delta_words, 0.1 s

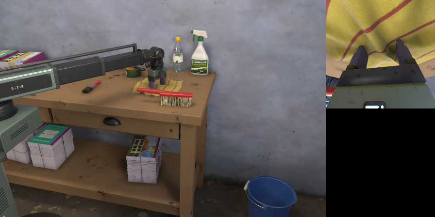R -42 631 1541, 0 100 0, 71 0 70, 70. Base. Camera 1525, -1 45 89, 100 2 0

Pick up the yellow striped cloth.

R left 2 away 1 close 10
